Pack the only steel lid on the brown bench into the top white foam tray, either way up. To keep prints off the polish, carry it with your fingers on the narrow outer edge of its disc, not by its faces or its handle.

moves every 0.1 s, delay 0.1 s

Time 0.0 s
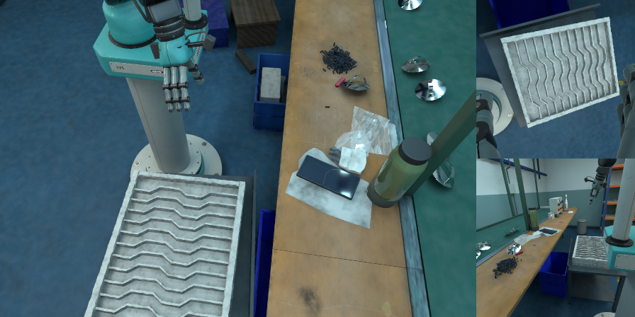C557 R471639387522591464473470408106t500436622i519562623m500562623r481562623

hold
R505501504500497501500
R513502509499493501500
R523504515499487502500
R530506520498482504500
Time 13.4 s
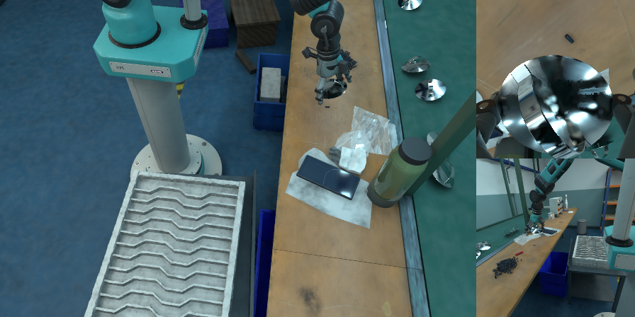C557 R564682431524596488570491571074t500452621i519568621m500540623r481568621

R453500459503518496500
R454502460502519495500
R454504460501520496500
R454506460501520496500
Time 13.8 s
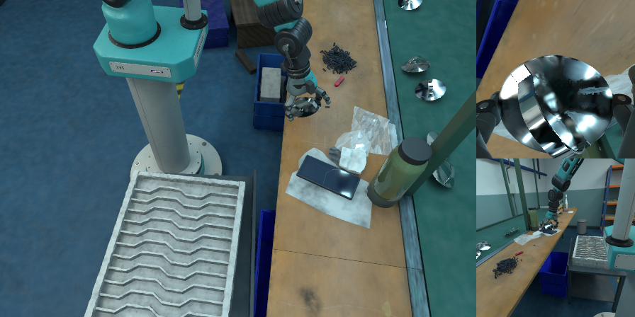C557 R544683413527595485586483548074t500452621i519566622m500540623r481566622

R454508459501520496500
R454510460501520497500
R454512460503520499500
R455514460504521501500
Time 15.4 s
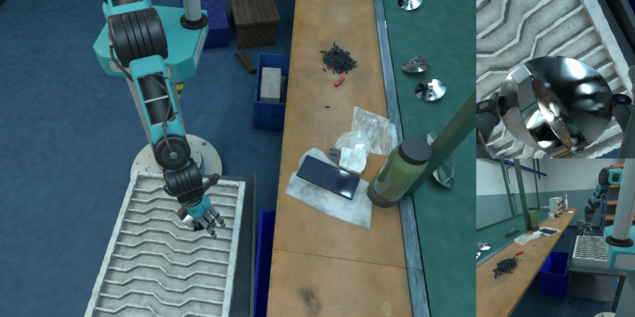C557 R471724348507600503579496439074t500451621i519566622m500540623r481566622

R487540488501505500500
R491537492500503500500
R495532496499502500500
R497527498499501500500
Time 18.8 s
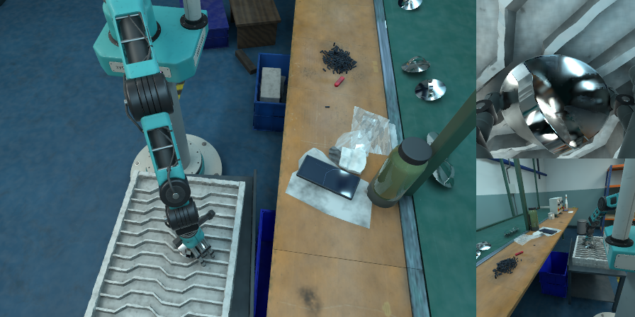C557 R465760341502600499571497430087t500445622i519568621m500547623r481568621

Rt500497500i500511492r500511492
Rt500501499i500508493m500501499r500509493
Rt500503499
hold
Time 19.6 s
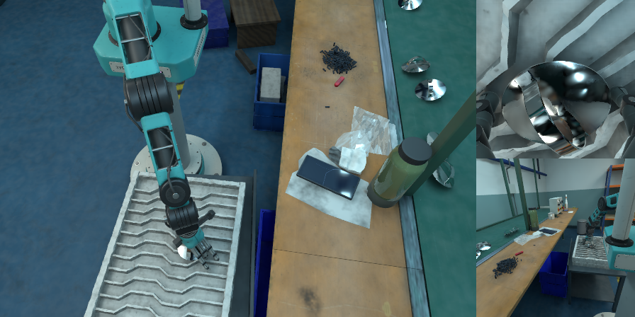C557 R465760341502600499571497430095t500443622i519587608m500552624r481583611

R499482501t500500499
R499474503
R498468504497500499500t500496500m500504500
R498465507491500498500t500493500m500507500
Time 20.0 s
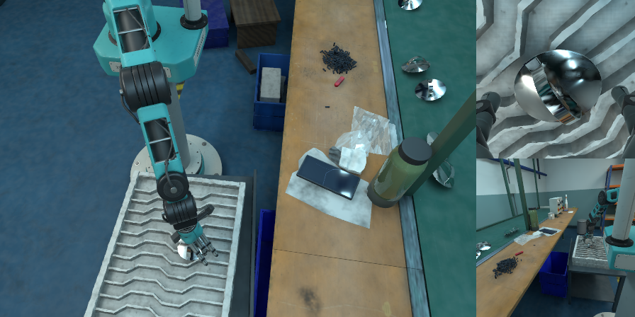C557 R465750342503600498571497430097t500443622i519586609m500555623r481583611

R497466509488500497500t500493500m500507500
R498471509487500496500
R497475508488500497500
R498478508490500497500
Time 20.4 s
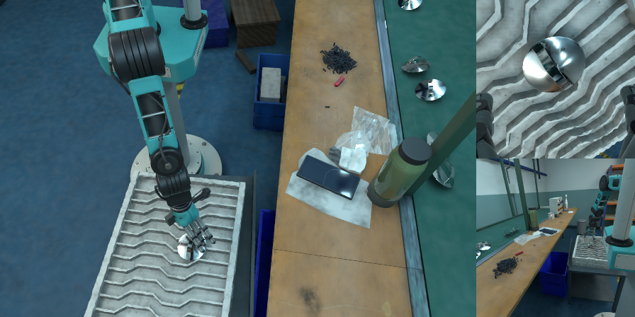C557 R463737346508598480571480432106t500436622i519586609m500563623r481583611

R498480507492500498500
R498482506494500498500
R499487505496500499500
R499494502
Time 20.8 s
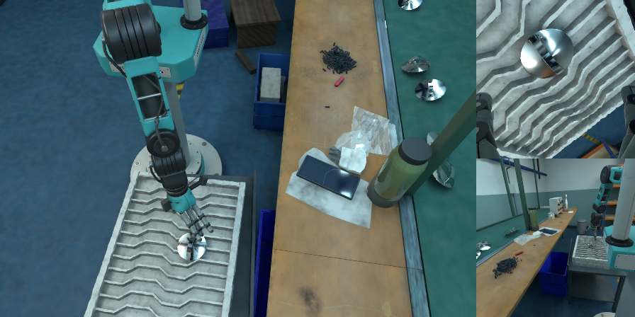C557 R462728348511594469570470435106t500436622i519586609m500563623r481583611

hold
R500500500500500500500
hold
hold
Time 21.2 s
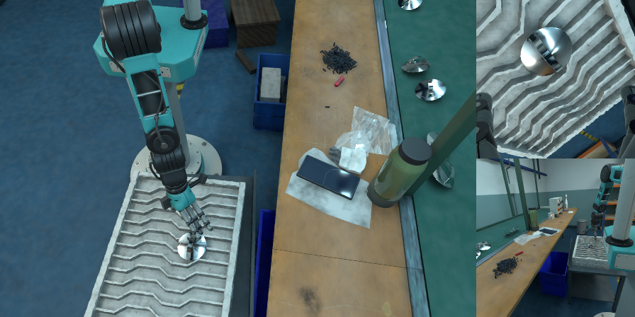C557 R462727349511594468570470435106t500436622i519586609m500563623r481583611

hold
hold
hold
hold
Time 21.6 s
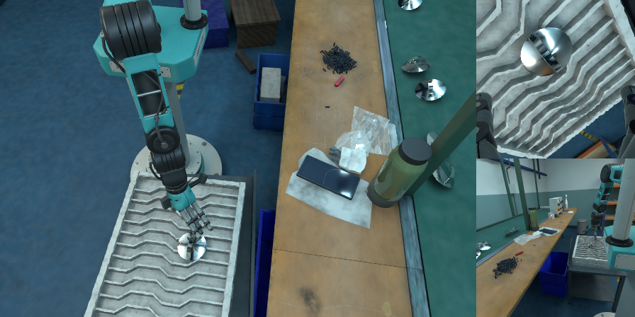C557 R462727349511594468570470435106t500436622i519586609m500563623r481583611

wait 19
Rr500503497
done
